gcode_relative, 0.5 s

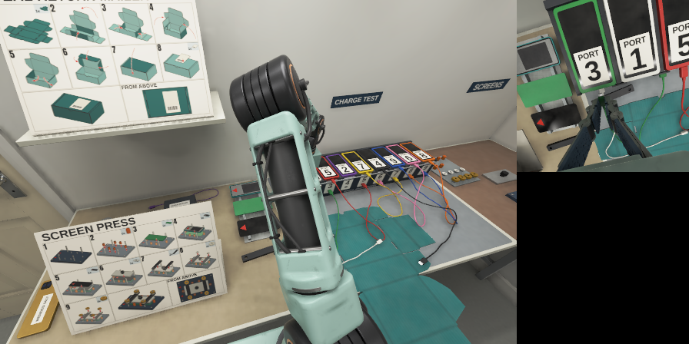R 511 -176 123, 0 0 -100, 0 -100 0, 11. Base. Camera 2 114 699, 73 -19 -65, -25 -97 0

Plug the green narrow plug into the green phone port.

G91 G1 X10.4 Y0.1 Z0.3 A0.0 B0.0 C0.0 S0.0
